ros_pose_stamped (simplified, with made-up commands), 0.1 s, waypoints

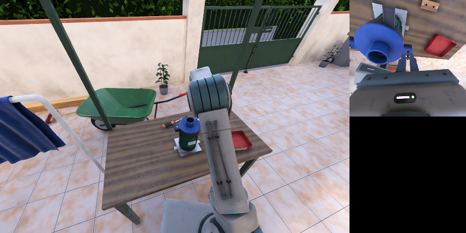R 578 69 246, -21 -22 -95, 65 -76 3, 10. Base. Head 7 42. Camera 7 160 751, 73 9 -67, 12 -99 0
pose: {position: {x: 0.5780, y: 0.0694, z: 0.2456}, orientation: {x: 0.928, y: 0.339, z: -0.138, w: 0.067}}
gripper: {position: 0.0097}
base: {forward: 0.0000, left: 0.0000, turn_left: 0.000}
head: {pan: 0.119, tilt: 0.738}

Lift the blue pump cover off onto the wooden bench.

pose: {position: {x: 0.5774, y: 0.0699, z: 0.2387}, orientation: {x: 0.928, y: 0.341, z: -0.136, w: 0.064}}
gripper: {position: 0.0077}
base: {forward: 0.0001, left: 0.0000, turn_left: 0.000}
head: {pan: 0.116, tilt: 0.738}
